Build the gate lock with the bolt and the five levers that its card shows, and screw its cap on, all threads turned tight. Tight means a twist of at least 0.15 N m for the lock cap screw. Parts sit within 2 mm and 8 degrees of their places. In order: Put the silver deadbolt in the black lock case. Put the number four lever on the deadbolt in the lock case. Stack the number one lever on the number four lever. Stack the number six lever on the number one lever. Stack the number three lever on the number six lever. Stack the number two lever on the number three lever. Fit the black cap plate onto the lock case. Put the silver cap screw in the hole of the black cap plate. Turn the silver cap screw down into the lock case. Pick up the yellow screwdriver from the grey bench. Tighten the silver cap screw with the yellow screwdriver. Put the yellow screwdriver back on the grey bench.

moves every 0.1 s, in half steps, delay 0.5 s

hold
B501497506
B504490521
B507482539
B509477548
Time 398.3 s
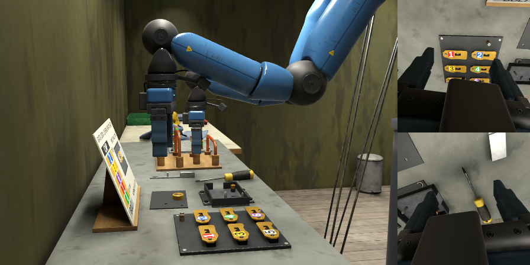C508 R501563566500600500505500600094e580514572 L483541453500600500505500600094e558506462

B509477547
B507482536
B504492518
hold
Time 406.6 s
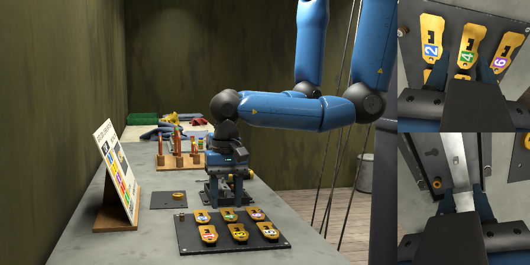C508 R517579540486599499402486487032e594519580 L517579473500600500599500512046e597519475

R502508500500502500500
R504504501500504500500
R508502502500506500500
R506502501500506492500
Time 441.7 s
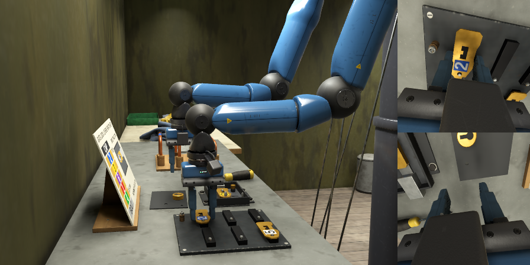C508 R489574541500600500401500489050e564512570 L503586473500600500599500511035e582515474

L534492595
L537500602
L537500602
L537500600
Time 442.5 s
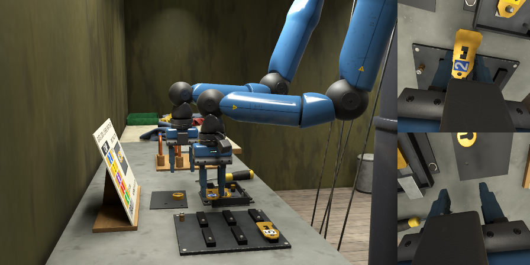C508 R489574541500600500401500489050e564512570 L512578498500600499599500511035e590517480

L506508518
L501512504
L500512500
hold
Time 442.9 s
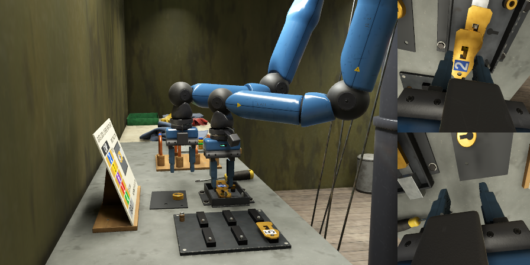C508 R489574541500600500401500489050e564512570 L519579518500600500599500511035e591517484

hold
hold
L502508500
L502518500
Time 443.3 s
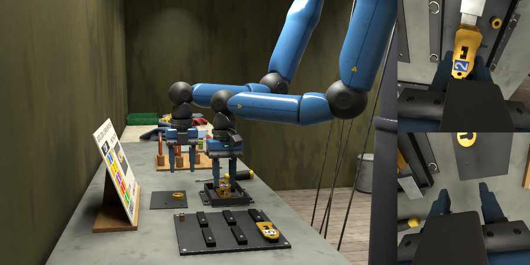C508 R489574541500600500401500489050e564512570 L520581521500600500599500511035e591517484

L500520500
L500518500
L502510500
hold
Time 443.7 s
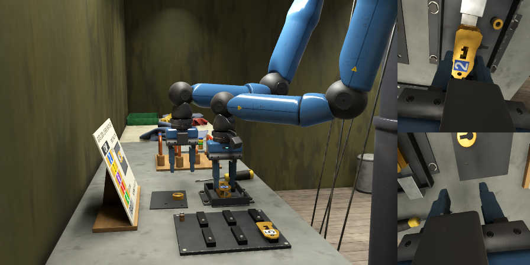C508 R489574541500600500401500489050e564512570 L520582521500600500599500511035e591517484

hold
L502502500500500500510
L500502500500500500509
hold
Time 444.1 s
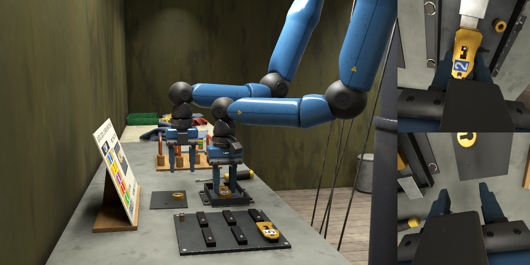C508 R489574541500600500401500489050e564512570 L520585521500600500599500511035e591517485

hold
hold
L500500500
hold
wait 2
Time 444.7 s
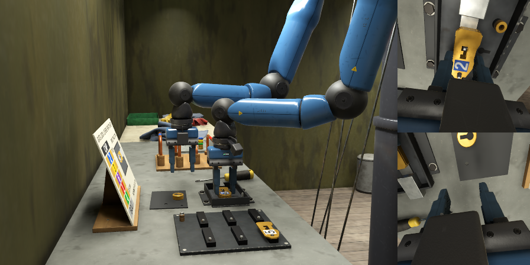C508 R489574541500600500401500489050e564512570 L520585521500600500599500511039e591517485

L500484500
L499468498500498500500
L491460485500488500500
R500500498500502500500 L482460471500470500496
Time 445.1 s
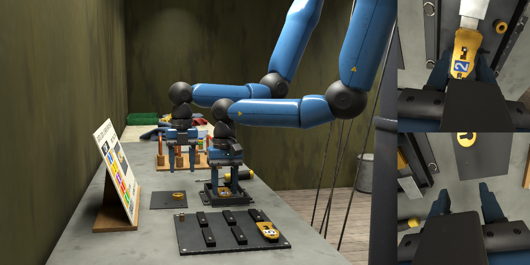C508 R489574541500600500401500489050e564512570 L520586521500600500599500511044e591517485

R500502494500512500500 L470474453500442500500
R497504487500528500500 L460492438500420500493
R496508476500554500500 L454500429500408500500
R496510468500576500500 L451502424500406500497
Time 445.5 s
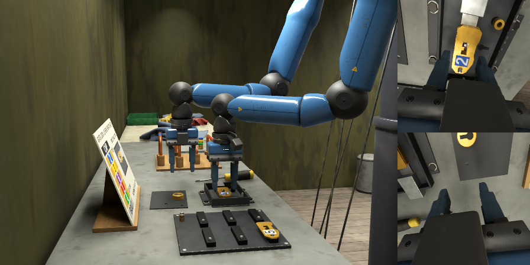C508 R489574541500600500401500489050e564512570 L519580519500600500599500515044e591517484

R496512466500588500500 L451502424500406500500
R495514464500592500500 L453502424500406500497
R495514464500592500500 L453502424500406500500
R497512464500592500500 L453500424500406500500
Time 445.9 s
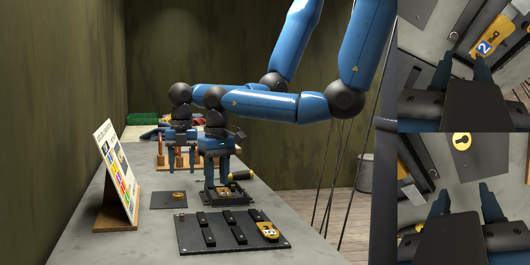C508 R489575538500600500401500513050e563512568 L511577507500600500576500565037e587516482

R495512464500592502500 L456500429498412500500
R496512466500584502500 L462500439498424500497
R498508475498564500500 L472500456500444502500
R498504485498540500500 L482500473500466502500
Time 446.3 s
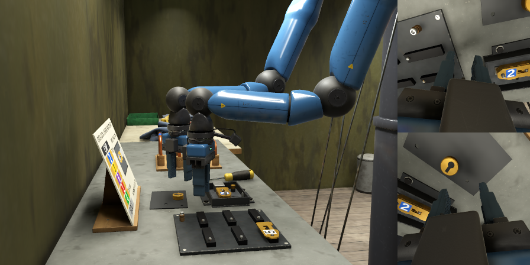C508 R488579530500600501438500578050e559509564 L499578487500600501504499600031e580514479

R500500494500520500500 L493500488500484500500
hold
hold
R500500500
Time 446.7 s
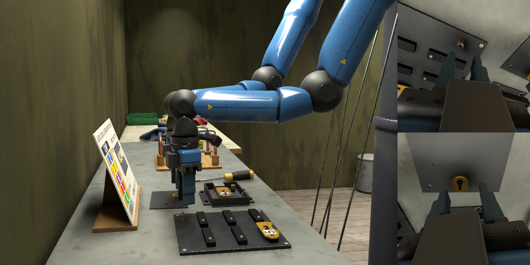C508 R487581523500600500485500599050e556507560 L492578476500600501457499591028e572511475

hold
R500502500500500500497
R500508500
R500516500
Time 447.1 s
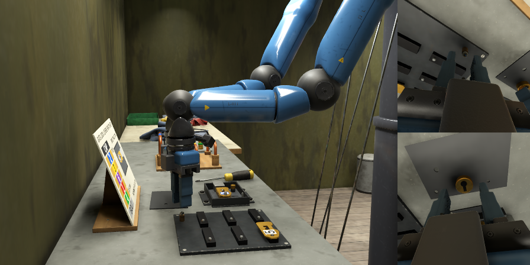C508 R487581523500600500494500600050e556506560 L491578475500600501451499587028e571511475

R500524500500498502494
R500528502500498502492
R500524502
R500518500
R500510500
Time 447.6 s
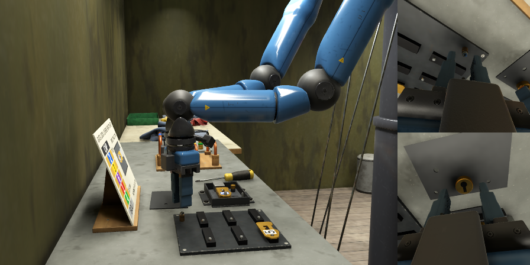C508 R487583523500600500494500600050e555506559 L491578475500600501451499587028e571511475

hold
hold
R502500500500500500460
R502500500500500500460
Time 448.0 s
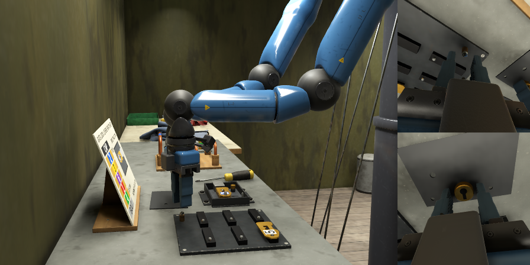C508 R486589523500600500493500600042e554505559 L491578475500600501451499587028e571511475

R500500500500500500460
hold
R500500500500500500465
hold
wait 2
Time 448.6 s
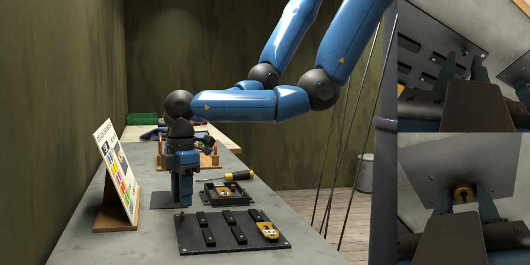C508 R487589523500600500493500600042e554505559 L491578475500600501451499587028e571511475

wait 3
R500482500
R502462500
R515440499
R537432501500498500500
R573454504
R604482505500498500500
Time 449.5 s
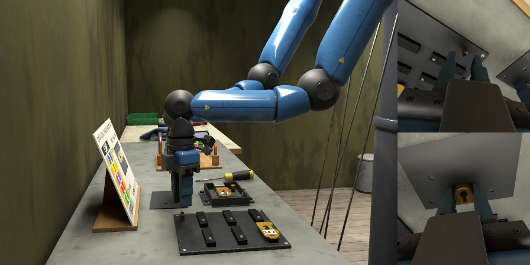C508 R487588523500600500493500600031e554505559 L491578475500600501451499587028e571511475

R618498507500496500500
R616498506500496500500
R604498505500496500500
R583500504
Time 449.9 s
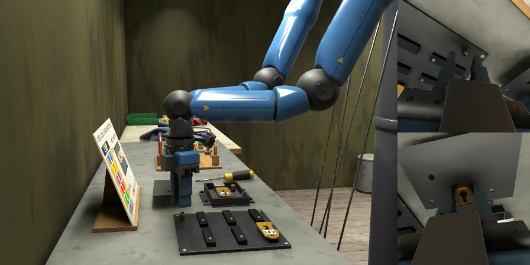C508 R492577523500600500492500600031e564511563 L491578475500600501451499587028e571511475

R555504503
R529508501
R511510499
R502512499
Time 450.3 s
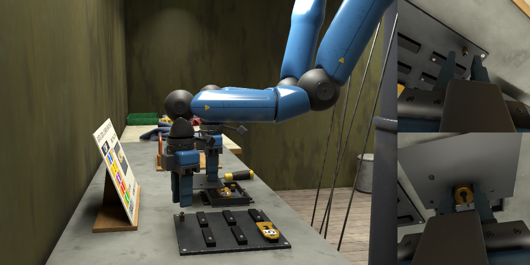C508 R517576525499600500490500599031e584518572 L491578475500600501451499587028e571511475

R500506500
hold
hold
hold
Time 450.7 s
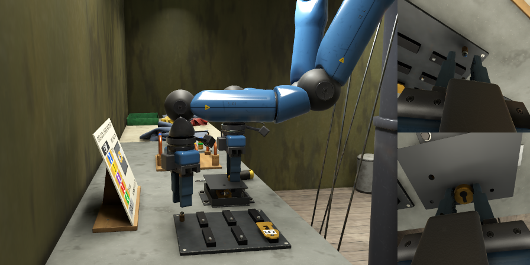C508 R528578525500600500489500599031e590519576 L491578475500600501451499587028e571511475

R502500500500498500500 L502510500500500500496
R502504500 L501520502500500500492
R502508500 L499524504
R501510502 L499522504
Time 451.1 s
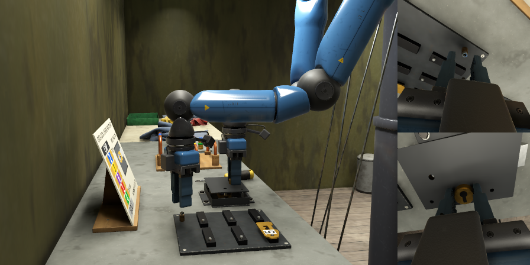C508 R528579525500600500489500599031e589519576 L491578475500600501451499587028e571511475

R501510502 L500514502
R500508500 L502504500
hold
hold
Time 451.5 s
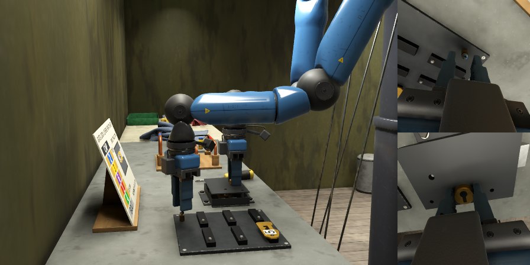C508 R528581525500600500488500599031e590519576 L491582475500600501451499587020e570510475

R500498500
R500498500 L500500500500500500480
hold
L500498500
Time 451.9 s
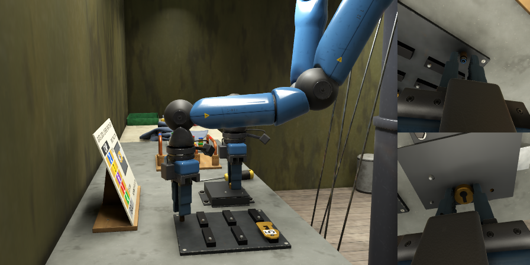C508 R528583525500600500488500599031e589519576 L491583475500600501451499587020e570510475

hold
hold
hold
hold
hold
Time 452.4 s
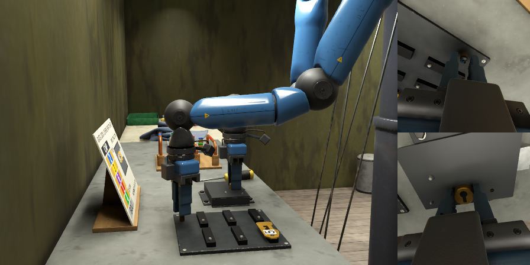C508 R528583525500600500488500599031e589519576 L491583475500600501451499587010e570510475

hold
R502498499
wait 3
R502500500500498500512
hold
R502500500500500500500
hold
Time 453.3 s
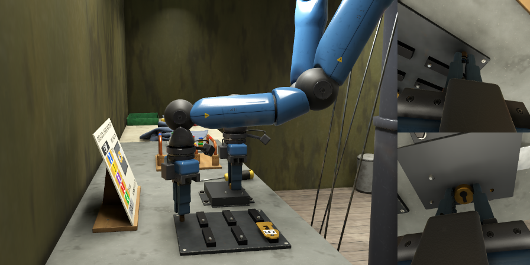C508 R528583525500600500488500599031e590519576 L491583475500600501451499587009e570510475

hold
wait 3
R500482500 L501480502
R501464504 L506464510500496500500
R509458529500498500500 L521466532500474500500
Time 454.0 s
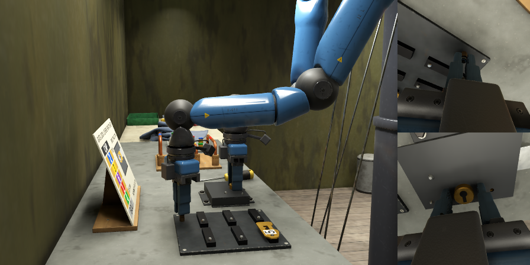C508 R528583525500600500488500599043e590519576 L491583475500600501451499587009e570510475

R519462558500498500504 L535476556500450500500
R526476587500496500500 L550488582500432500500
R532492605500496500507 L560496599500420500500
R532498611500496500500 L565498605500416498500
R532500611500496500503 L563498604500414498500
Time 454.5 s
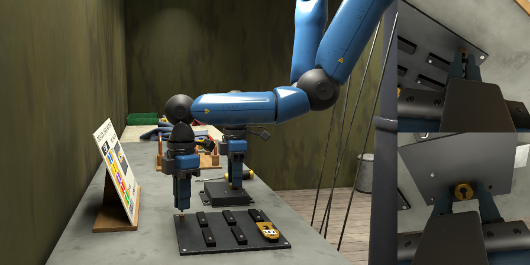C508 R528578526500600500488500599043e592519578 L492579477500600501448499585009e573512476

R531502609502494500500 L561500602502414500500
R531500609502494500500 L563502602502414500500
R531500607502496500500 L561500602502414499500
R529500600502496500503 L560500599502416499500
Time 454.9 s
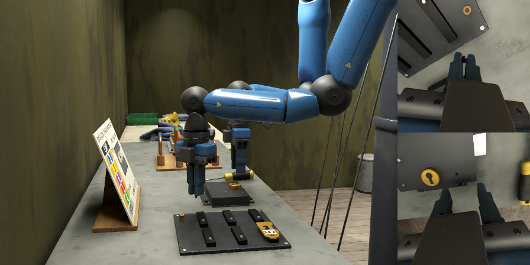C508 R535574549500600500485500599050e606519587 L505576499500600500408500539009e583515481

R522502576 L551500585500428500500
R515502549502498499500 L537500565500444500500
R506500524 L521502540502466499500
R500500508 L510508519502484499500
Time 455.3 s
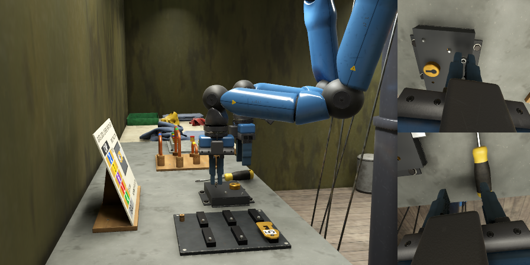C508 R541574570500600499481501598053e621516585 L517576519500600500401499483009e590517485

L503512505
L500512500
L500508500
hold
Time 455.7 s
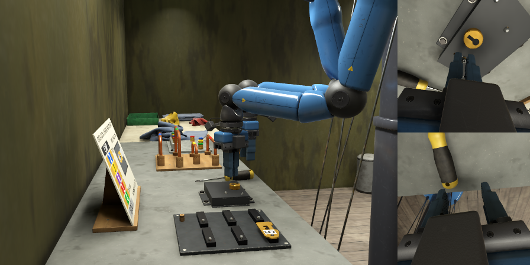C508 R545574585500600500479500598056e625515580 L527576536500600500421499439009e592516488

hold
hold
L500504498
L499510498
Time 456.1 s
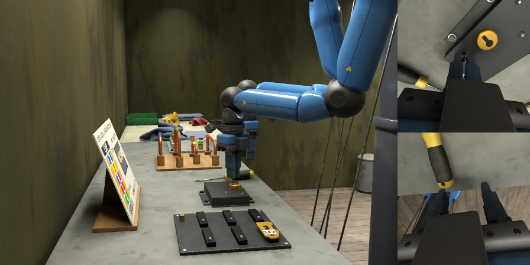C508 R545574585500600500479500598056e625515580 L528579537500600500423500436009e591516489

L499510498
L500508500
hold
L502502500
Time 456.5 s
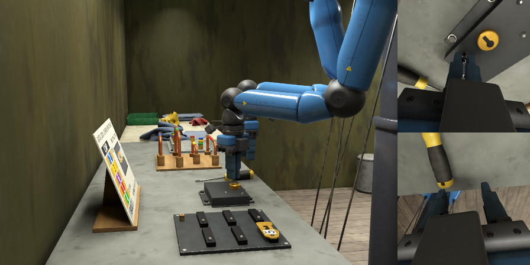C508 R545574585500600500479500598056e625515580 L528579537500600500423500436009e591516489

L500500500
L498500500
hold
L500500498
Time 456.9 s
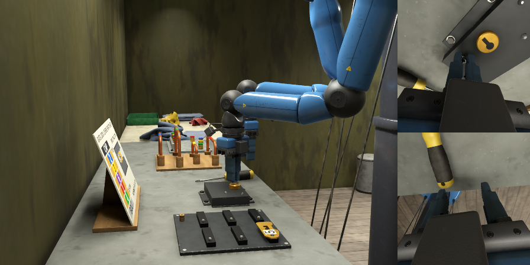C508 R545574585500600500479500598056e625515580 L528581537500600500423500436009e591516489

L502502499
L502504500
L500504500
hold
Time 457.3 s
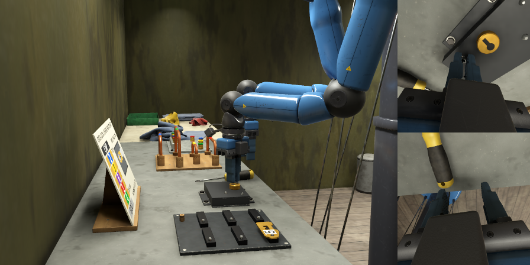C508 R545574585500600500479500598056e625515580 L528581537500600500423500436009e591516489

hold
L500500500500548500500
L500500500500598500500
L500500500500616500500
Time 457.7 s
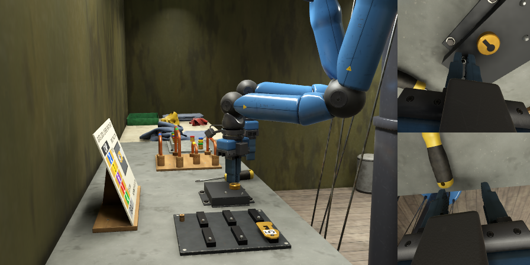C508 R545574585500600500479500598056e625515580 L528582537500600500423500436009e591516489

L502500500500618500500
L502500500500618502500
L502500500500618500500
L502500500500618500500
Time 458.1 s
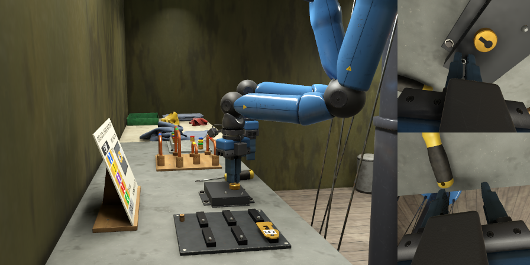C508 R545574585500600500479500598056e625515580 L528582537500600500405500467009e591516489

L504500501500618500500
L504500499500618500500
L504500499500618500500
L502500499498618500500
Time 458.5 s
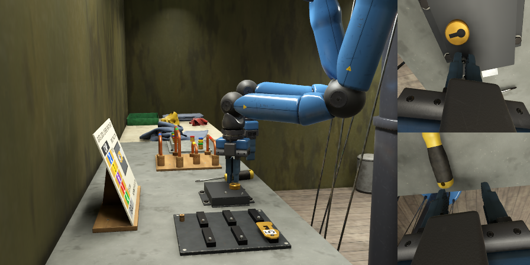C508 R545574585500600500479500598056e625515580 L528582537500600500416500554009e591516489

L502500499498618500500
L503500497498618500500
L503500497498618500500
L503500497498618500500
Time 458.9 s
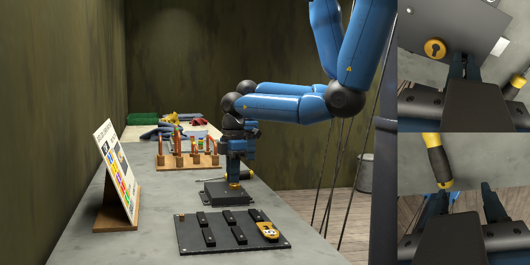C508 R545574585500600500479500598056e625515580 L528582537499600501489499599009e592517488

L503500497498618500500
L503500497500618500500
L501500496500618500500
L501500496498616500500
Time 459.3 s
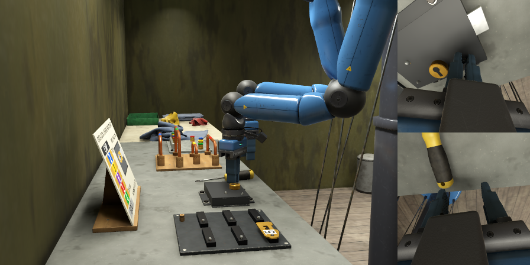C508 R545574585500600500479500598056e625515580 L528582537499600500571500570009e592517489

L501500496498618501500
L501500496500618502500
L499500498500618500500
L499500498498618500500
